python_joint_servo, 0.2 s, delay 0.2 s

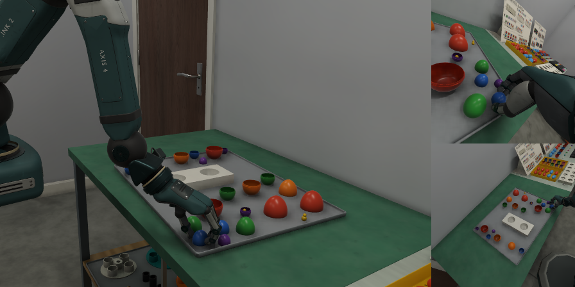R joints 49 31 141 -35 21, 368 -313 23, 26 3 -97, 41 -91 8, 27, tips 16 26 124, 23 67 125, 6 68 125. Torso joints 599. Base. Camera -111 -878 440, 65 71 -28, 75 -67 3
arm.servo_j([0.853, 0.533, 2.453, -0.605, 0.371])
arm.gripper.move(0.027)
arm.move_thumb(0.016, 0.026, 0.124)
arm.move_index(0.023, 0.067, 0.125)
arm.move_middle(0.006, 0.068, 0.125)
torso.move(0.599)
base.move(0.000, 0.000, 0.000)

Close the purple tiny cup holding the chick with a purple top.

arm.servo_j([0.846, 0.468, 2.449, -0.536, 0.370])
arm.gripper.move(0.011)
arm.move_thumb(0.016, 0.032, 0.123)
arm.move_index(0.024, 0.064, 0.125)
arm.move_middle(0.006, 0.064, 0.124)
